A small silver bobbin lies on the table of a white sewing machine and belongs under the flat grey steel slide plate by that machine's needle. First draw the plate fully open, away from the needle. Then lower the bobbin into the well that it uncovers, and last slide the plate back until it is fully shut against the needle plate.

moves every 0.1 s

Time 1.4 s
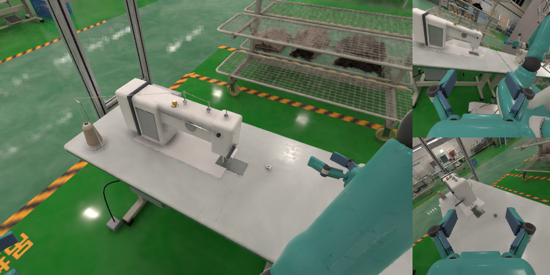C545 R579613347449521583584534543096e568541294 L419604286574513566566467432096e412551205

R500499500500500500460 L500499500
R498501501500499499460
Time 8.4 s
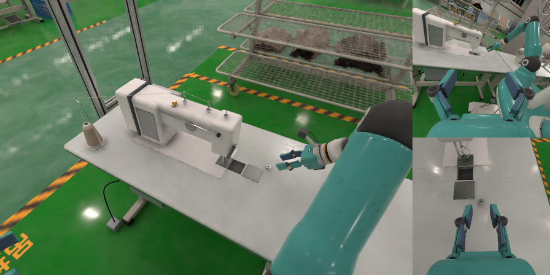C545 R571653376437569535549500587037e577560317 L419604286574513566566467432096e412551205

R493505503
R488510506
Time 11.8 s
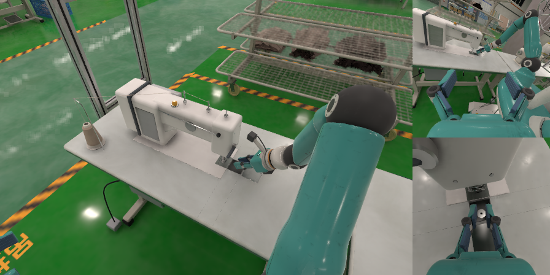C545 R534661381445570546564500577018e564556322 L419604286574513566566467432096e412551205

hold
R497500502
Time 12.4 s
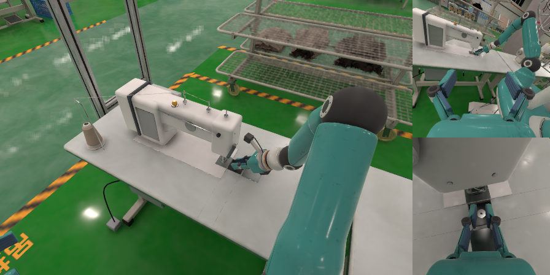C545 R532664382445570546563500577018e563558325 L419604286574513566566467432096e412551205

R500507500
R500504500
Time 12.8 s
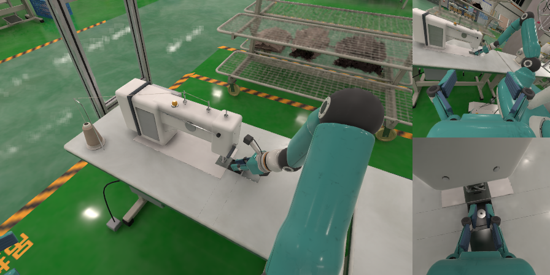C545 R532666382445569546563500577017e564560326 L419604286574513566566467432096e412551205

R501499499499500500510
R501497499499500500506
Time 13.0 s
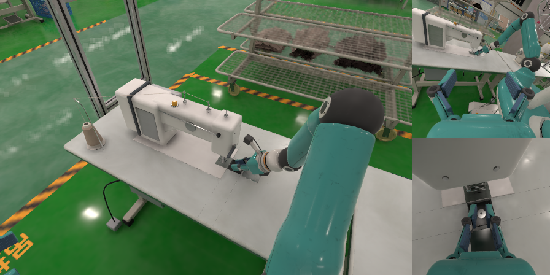C545 R532666382444570546563500577017e564559326 L419604286574513566566467432096e412551205

R500491500500500500500
R502485499
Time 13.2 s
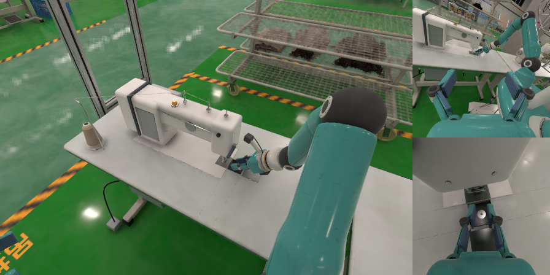C545 R532664382445570546563500577024e563558325 L419604286574513566566467432096e412551205

R513481492499500499500
R527481486
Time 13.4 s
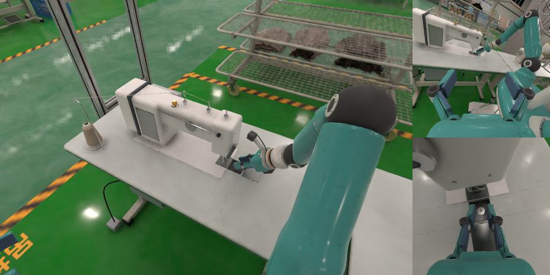C545 R536660380445570545564500577024e564555322 L419604286574513566566467432096e412551205

R538489480498500498500
R544498477498500497500
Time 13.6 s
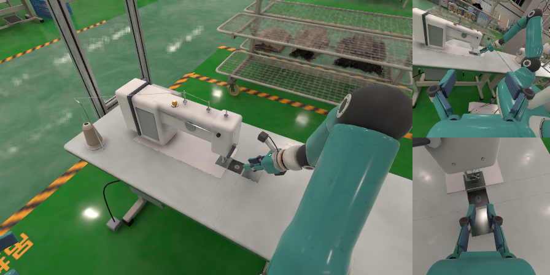C545 R545658375447572544564500577024e566553318 L419604286574513565566467432096e412551205

R541504478498500497500
R533508482498499498500
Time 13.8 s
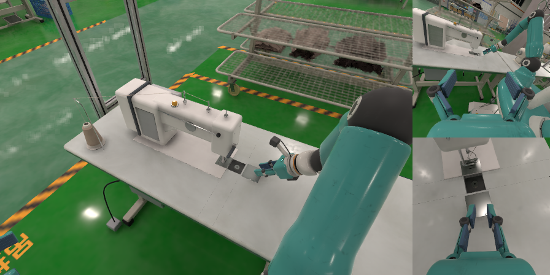C545 R553659371448574543564500577024e568552315 L419604286574513565566467432096e412551205

R519513490
R507514497
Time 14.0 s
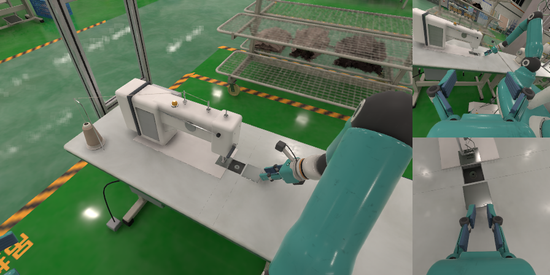C545 R556663369448574542563500578024e571554316 L419604286574513566566467432096e412551205

R501508500
hold
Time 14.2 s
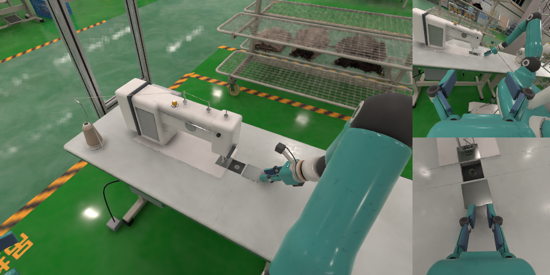C545 R557664369448574542563500578024e572556317 L419604286574513566566467432096e412551205

R500499499
hold
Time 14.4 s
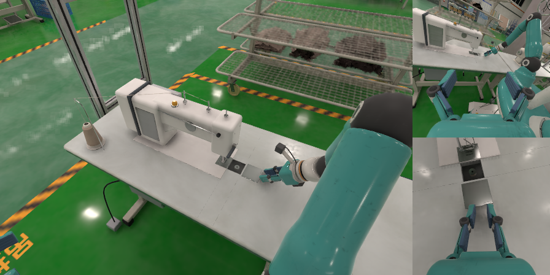C545 R557664369448574542563500578024e572556317 L419604286574513566566467432096e412551205

R499499500
R495499503
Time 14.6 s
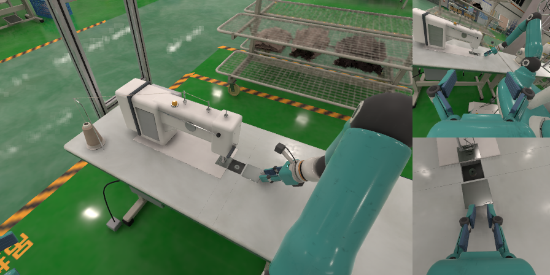C545 R556664369448574542563500578024e572556317 L419604286574513566566467432096e412551205

R490499506
R483499510
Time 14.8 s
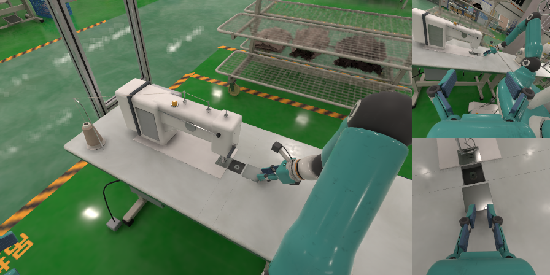C545 R553664371448574542563500578024e571556318 L419604286574513566566467432096e412551205

R477499512
R476499513
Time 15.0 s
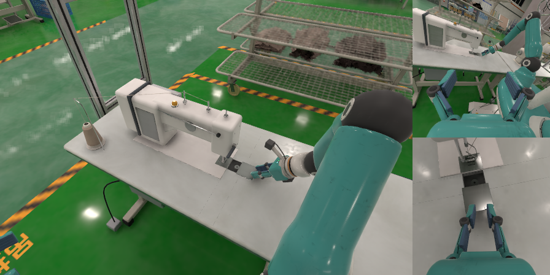C545 R549664373448574542563500578024e569556319 L419604286574513566566467432096e412551205

R479499511
R485499508
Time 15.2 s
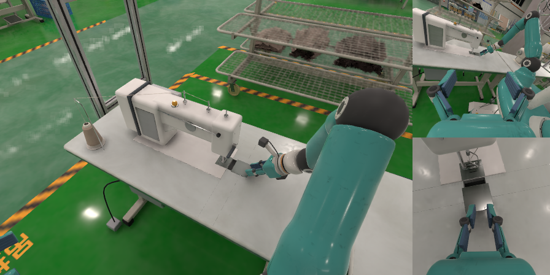C545 R544664376448574542563500578023e567556320 L419604286574513566566467432096e412551205

R489499506
R491499505
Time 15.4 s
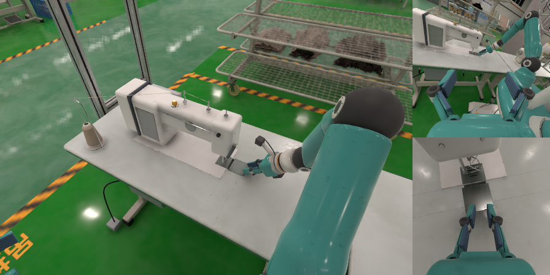C545 R542664377448574542563500578024e566556321 L419604286574513566566467432096e412551205

R493499504
R496499502
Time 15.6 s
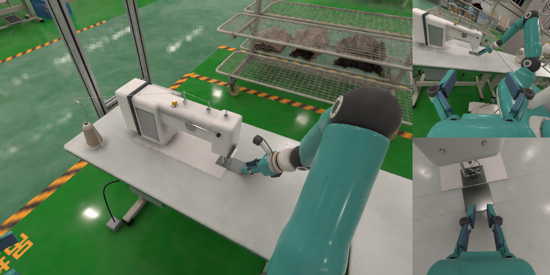C545 R541664378448574542563500578024e566556322 L419604286574513566566467432096e412551205

hold
hold
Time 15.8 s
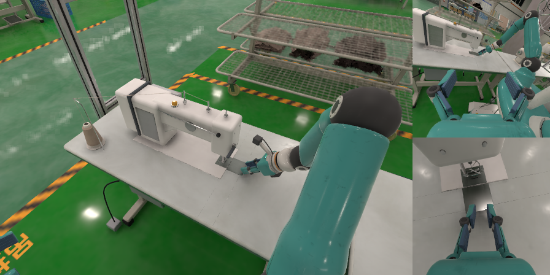C545 R541664378448574542563500578024e565556322 L419604286574513566566467432096e412551205

R503495498
R509489494500501500540
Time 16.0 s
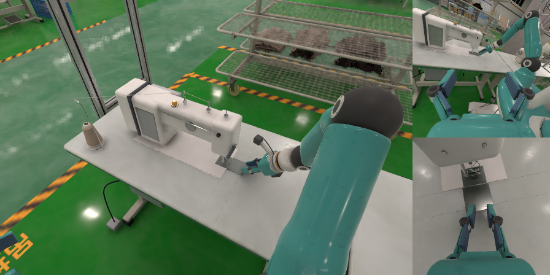C545 R542663377448574542563500578024e566556321 L419604286574513566566467432096e412551205

R517479489499501499540
R523470485498500498540
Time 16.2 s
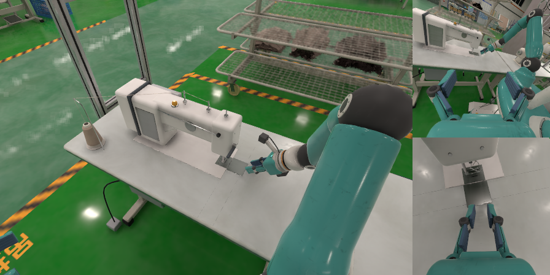C545 R546658374449575542564500577029e566552317 L419604286574513565566467432096e412551205

R525465483498500497540
R523465484497500497540
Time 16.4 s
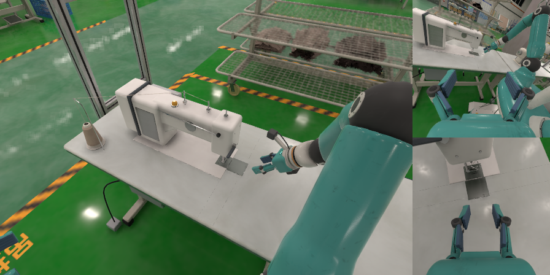C545 R551650371451577541564500577053e565547311 L419604286574513565566467432096e412551205

R517474488498500498540
R510484493499500498536
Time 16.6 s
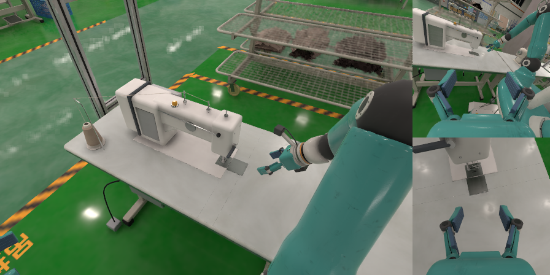C545 R554645368452578540564500577081e563544306 L419604286574513565566467432096e412551205

R505492497499499499500
hold
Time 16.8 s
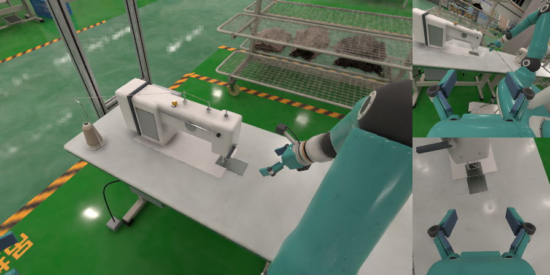C545 R555644368452579539563500578096e562543304 L419604286574513566566467432096e412551205

R501499500
hold
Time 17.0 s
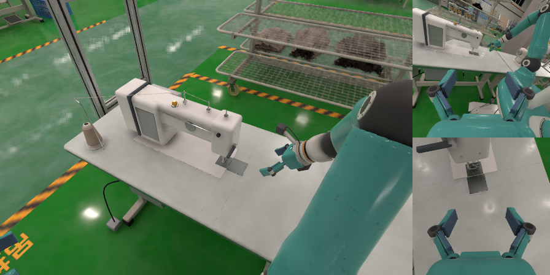C545 R555644368452579539563500578096e562543304 L419604286574513566566467432096e412551205

hold
hold
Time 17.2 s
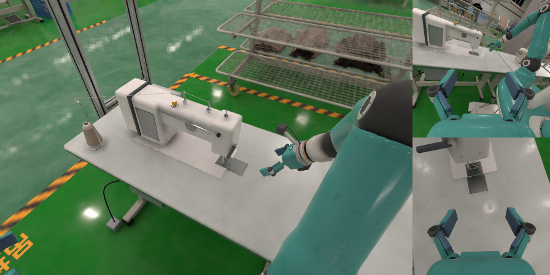C545 R555644368452579539563500578096e563543304 L419604286574513566566467432096e412551205

hold
hold
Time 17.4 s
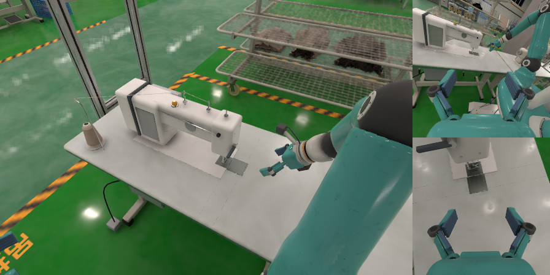C545 R555644368452579539563500578096e563543304 L419604286574513566566467432096e412551205

hold
hold
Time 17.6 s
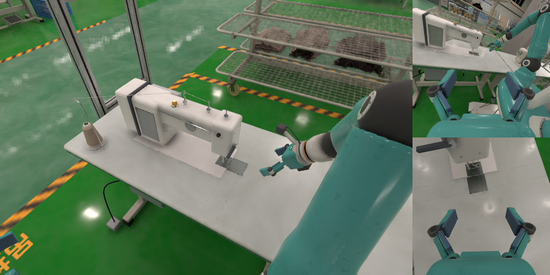C545 R555644368452579539563500578096e563543304 L419604286574513566566467432096e412551205

done
